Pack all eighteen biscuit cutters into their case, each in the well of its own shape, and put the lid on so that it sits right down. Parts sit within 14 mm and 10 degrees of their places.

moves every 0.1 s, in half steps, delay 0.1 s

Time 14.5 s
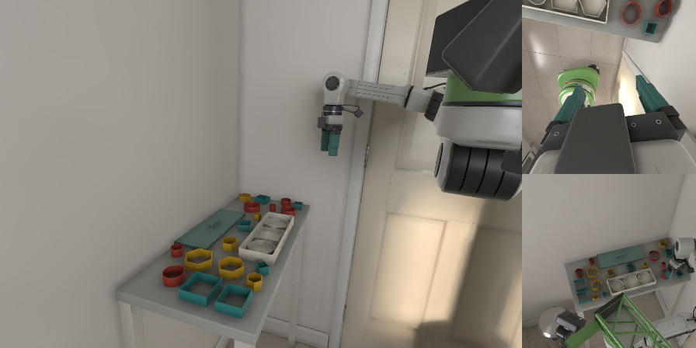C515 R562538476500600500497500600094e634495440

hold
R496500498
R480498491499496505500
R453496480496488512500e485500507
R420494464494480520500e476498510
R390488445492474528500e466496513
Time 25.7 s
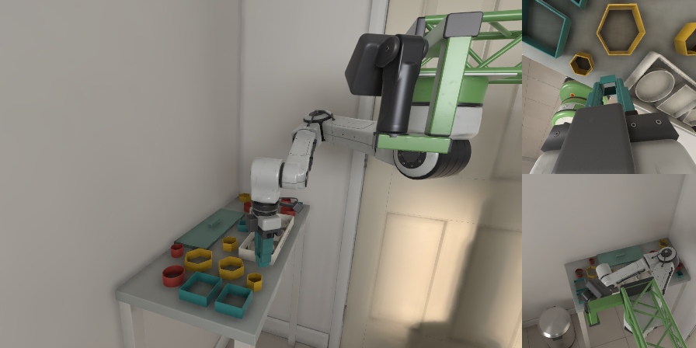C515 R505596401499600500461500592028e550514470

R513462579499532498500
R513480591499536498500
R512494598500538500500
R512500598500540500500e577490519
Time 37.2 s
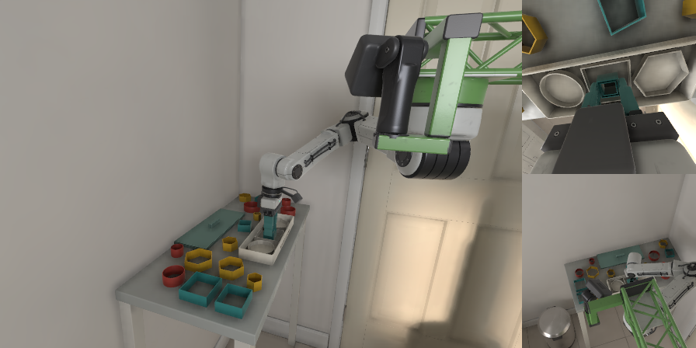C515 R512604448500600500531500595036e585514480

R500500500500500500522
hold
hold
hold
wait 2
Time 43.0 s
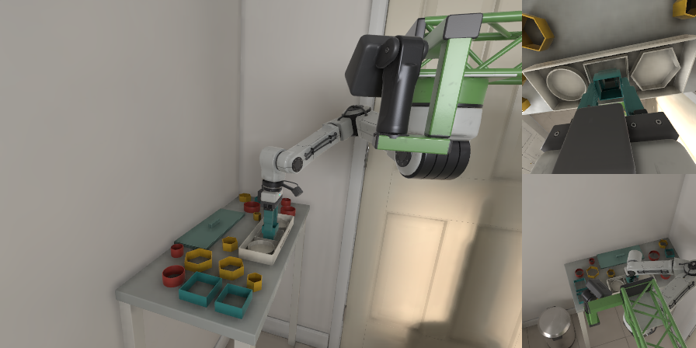C515 R512600448500600499531501595045e586509480

R500520500
R500508500
hold
hold
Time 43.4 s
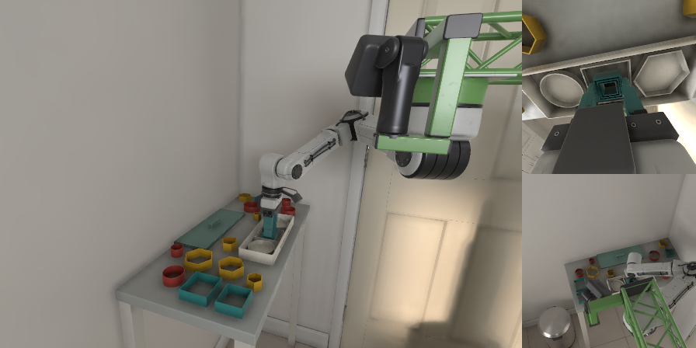C515 R512604448500600500531500595045e585513480

R500500500500500500522
hold
hold
hold
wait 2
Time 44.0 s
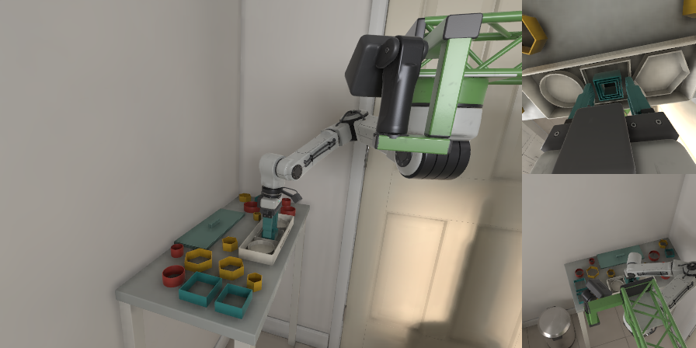C515 R512604448500600500531500595063e585513480

R502494499
R502476499
R500456507
R496454540502502499500e514458496
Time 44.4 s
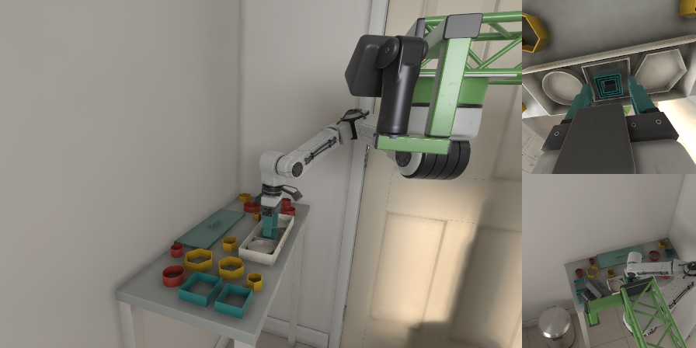C515 R512599448500600500531500595067e586510480

R494464576500504500500
R493480600500506500500
R494492606500506500500
R492498607500506500500e510502501
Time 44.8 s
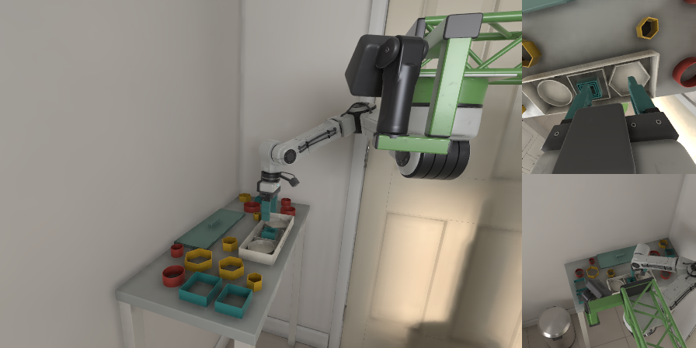C515 R511595464500600500534500594067e590506480

R492498607500508500500
R491500606502508499500
R491500606502506499500
R492498607500506500500e482516501
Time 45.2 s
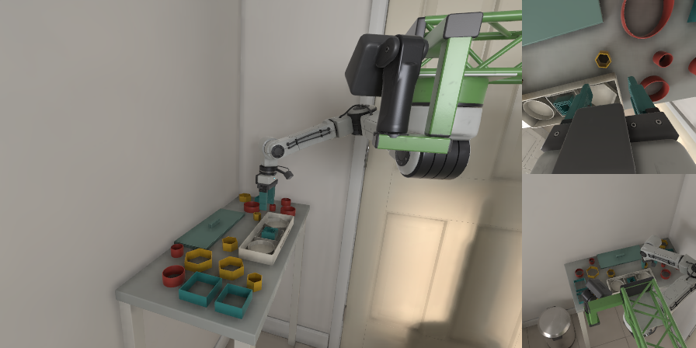C515 R509595486500600500539500592067e591508480

R492498607501506502500e479514501
R492500607503508501500e474518499
R492500607503508501500e462522499
R492500607502506499500e451526497
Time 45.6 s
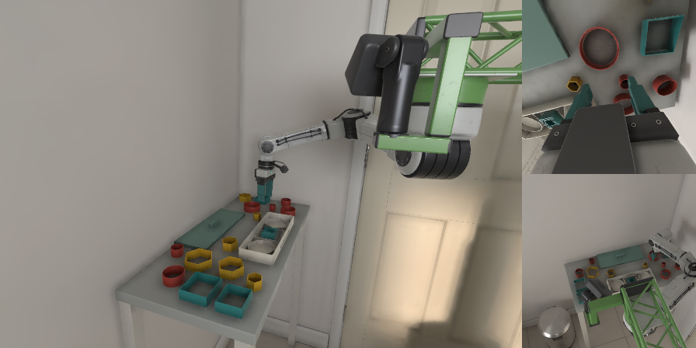C515 R507595509500600500544500590067e586512480

R493500605502506499500e440528494
R491506594501506502500
R494512579501506502500
R496516551502506499500
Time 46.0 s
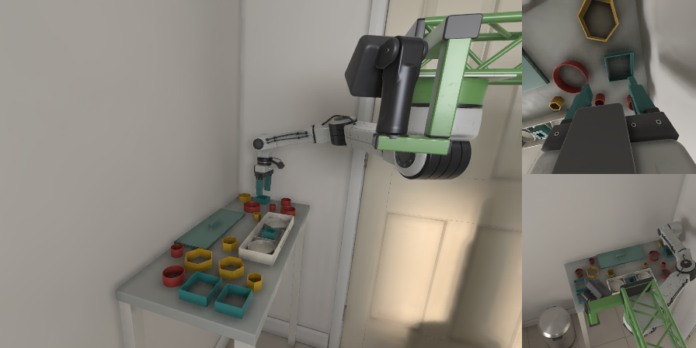C515 R506596530500600499548501588067e575518479

R497520530
R498518513
R499510505
hold
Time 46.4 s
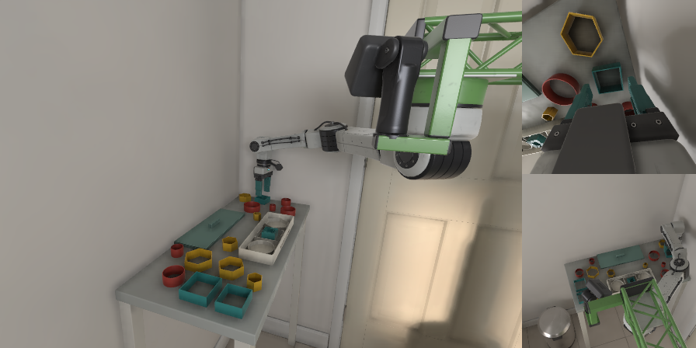C515 R506599535500600499549500587067e566524477

hold
hold
hold
R499518498
R499532498
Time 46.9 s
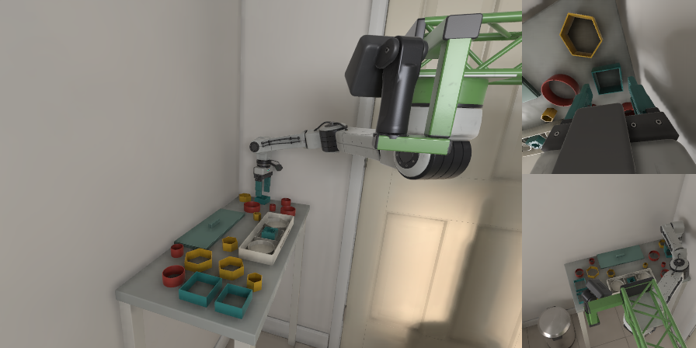C515 R505600535500600500549500587067e566524477

R499532498
R500516500
hold
R500502500
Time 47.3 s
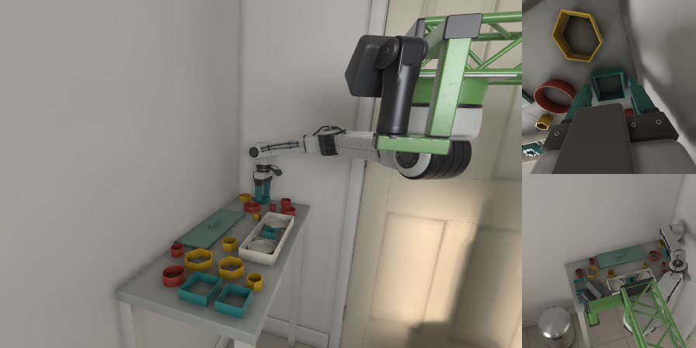C515 R505605535500600500549500587067e565528476

hold
hold
R500498500501500502485
hold
R502498499500500500500
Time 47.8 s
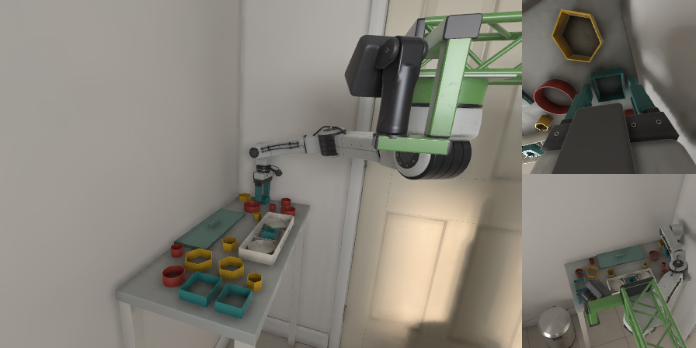C515 R505605535500600500549500587067e566528476

hold
hold
R500500500
hold
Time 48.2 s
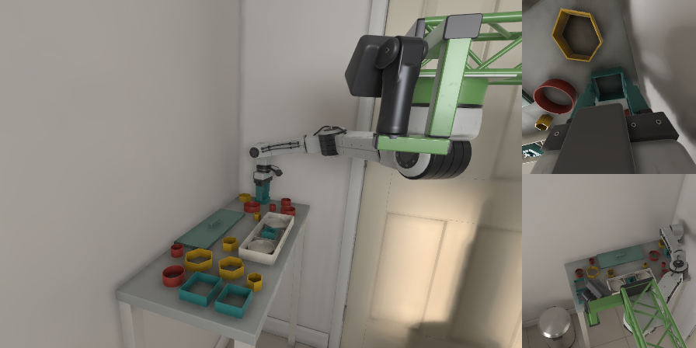C515 R505605535500600500549500587055e566528476

hold
R500480500e503482501
R500448500e505462504
R501426483
R505430450500498500500
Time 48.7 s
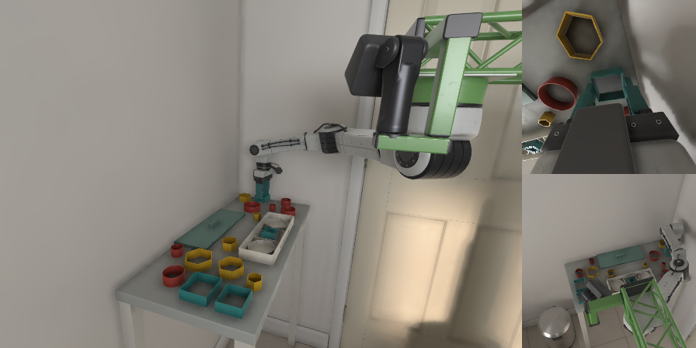C515 R505601535500600500549500587054e566524477

R507448419500494500500
R507472400500494500500e569448510
R508490390497494499500
R510498389497494499500
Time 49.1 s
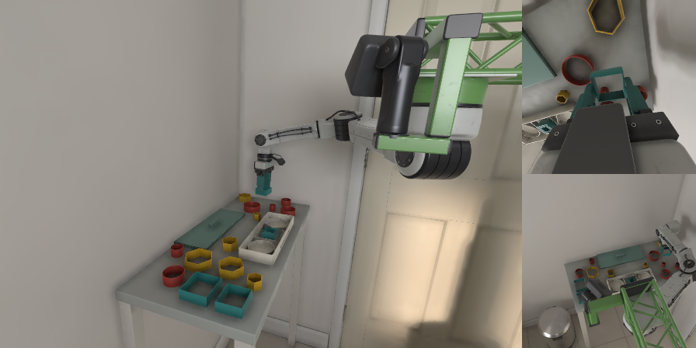C515 R506590518500600501546499589054e583511480

R508500390498492501500e542476500
R507500388498492501500e529474499
R509500387499494498500e520478498
R507500388499494498500e517480497
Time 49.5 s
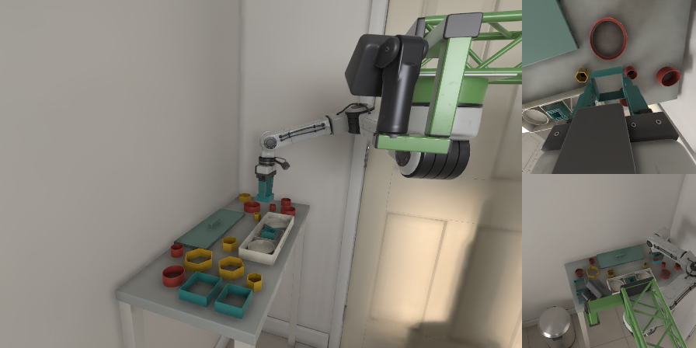C515 R508589498500600501542500591054e589507480

R508500390498494501500e512484497
R508500390498494501500e505482497
R507502388497492499500
R507502388499492498500
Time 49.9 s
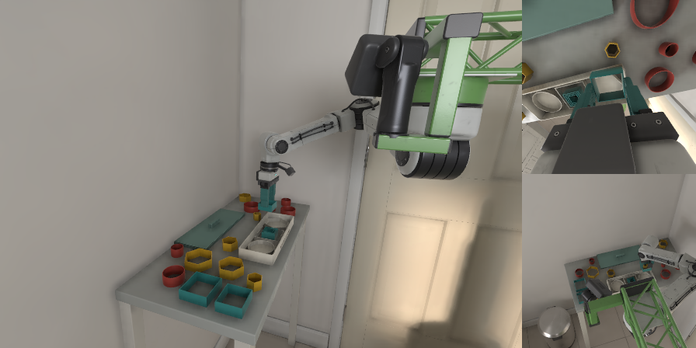C515 R510590475500600500538500592054e591503479

R508504397500494500500
R506508413500494500500e481500500
R505516434497494499500e478504499
R503522458
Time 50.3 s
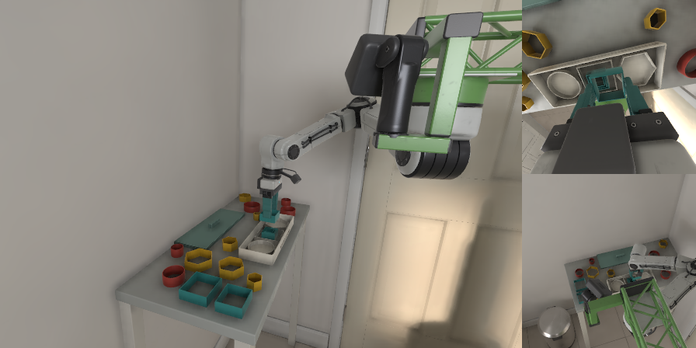C515 R511591453500600501534499594054e588502479

R502520480500498500500
R500512493500498500500
R499506498
hold
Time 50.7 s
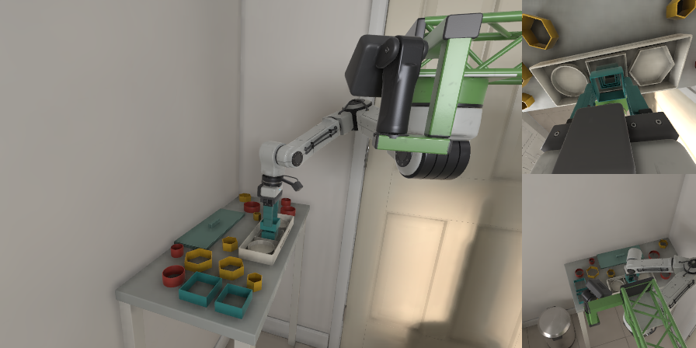C515 R512595448500600500531500595054e585504479

hold
hold
R501508502
R503518501
R502534499
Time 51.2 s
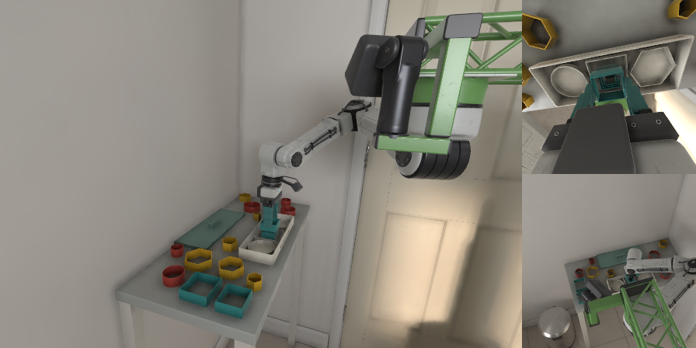C515 R512596448501600500531500595054e585506479

R499544498
R500536500
R500520500
hold
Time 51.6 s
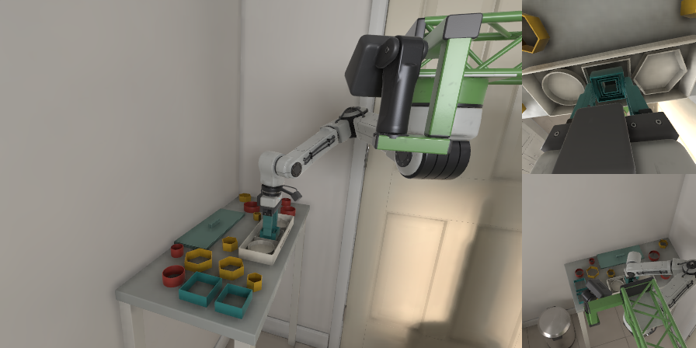C515 R512603448501600500531500595054e584511480

R500502500
hold
hold
R500502500500500500522
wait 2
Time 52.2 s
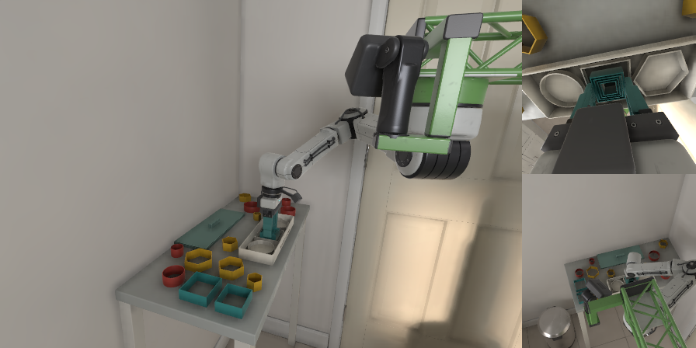C515 R512604448500600500531500595055e584511480

hold
hold
hold
R500486500
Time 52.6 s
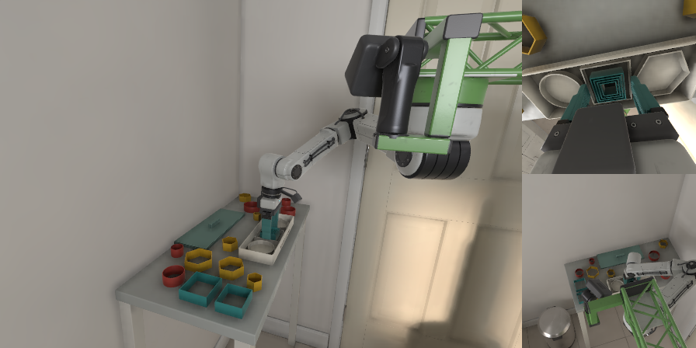C515 R512604448500600500531500595077e584512480

R500464500
R494452478e495464496
R484458439e462470491
R474474406e434486488
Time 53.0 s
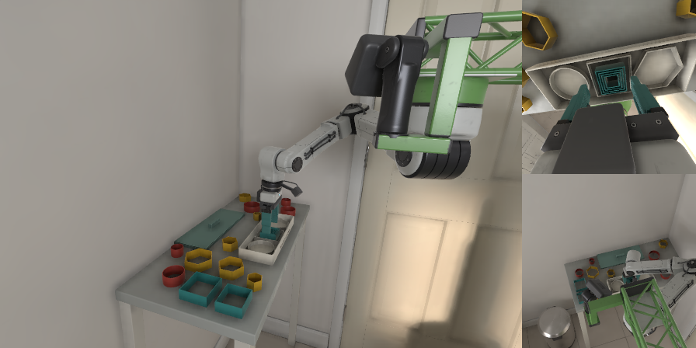C515 R510596442500600500531500595077e581506479

R471488394e422504487
R469496390e410510479
R469500390e408512476
R469500390e407514470
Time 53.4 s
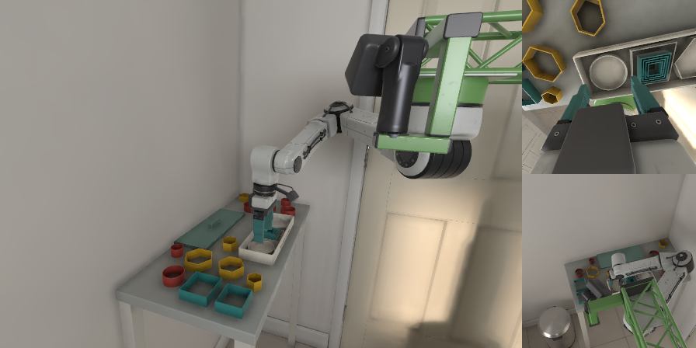C515 R504595423500600500531500595077e568507476

R469498390e405516462
R469498390500498500500e401516452
R467500391e401516445
R469502390e408514441
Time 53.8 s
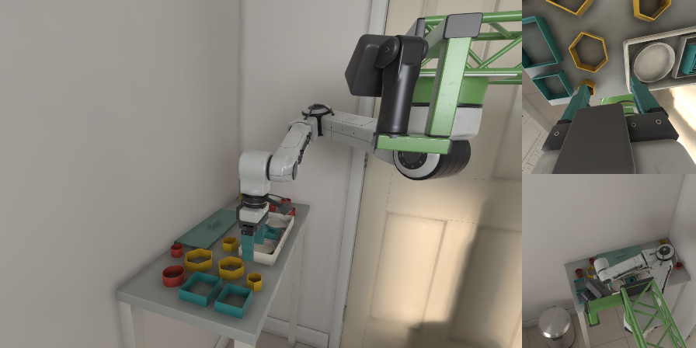C515 R497595397501600501531499595077e543510465

R469502390e411516434
R472502400e422516437
R476506414e435514439
R482516436498498501500
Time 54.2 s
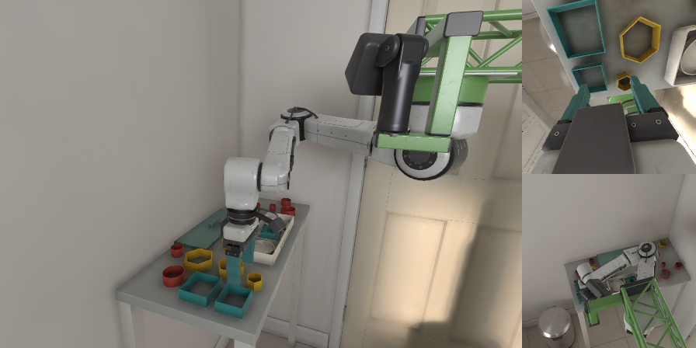C515 R491596376501600501531499595077e526514451

R488520461
R493516481
R499514494
R501508497
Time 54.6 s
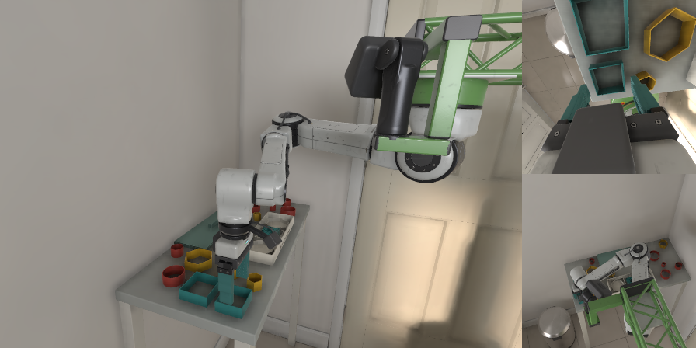C515 R489599371500600500530500595077e522517447

hold
hold
R501498502
hold
hold
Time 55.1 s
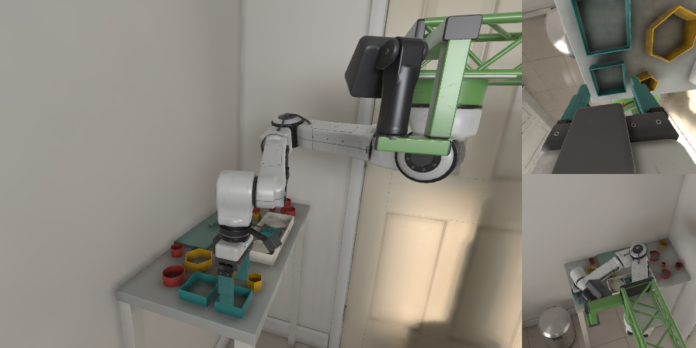C515 R489600371500600500530500595077e522518447

hold
R500518500
R498532501500502500500
R498530501
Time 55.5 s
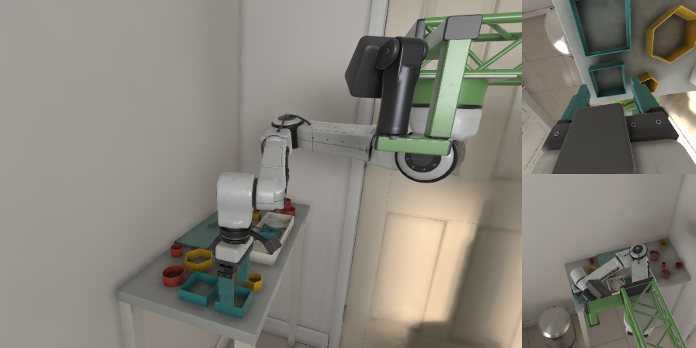C515 R490602371500600500530500595077e522518447

R500518500
hold
hold
hold
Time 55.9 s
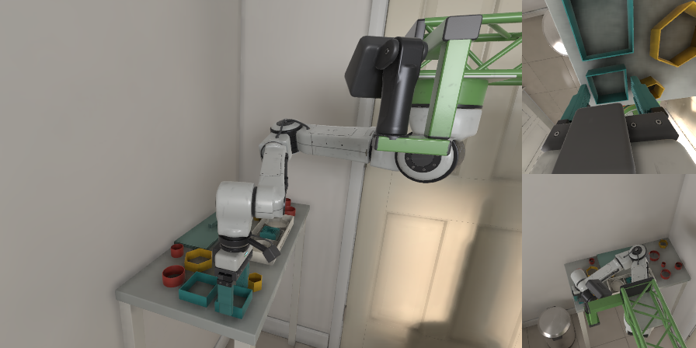C515 R489606371500600500531500595077e521522447

R500500500500500500484
hold
hold
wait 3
R500480500
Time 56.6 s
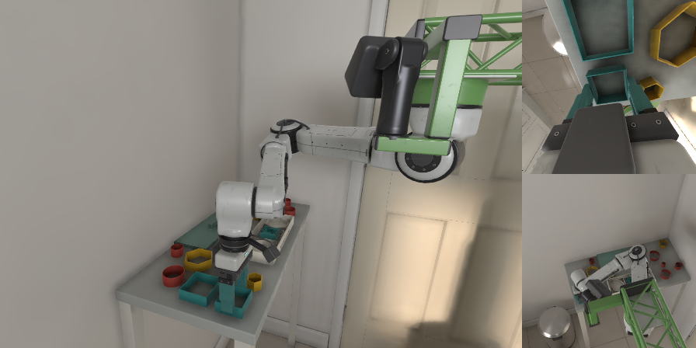C515 R489606371500600500531500595064e521522447

R500446500e504460502
R507426519e519442519
R517430551e543442540
R525450583
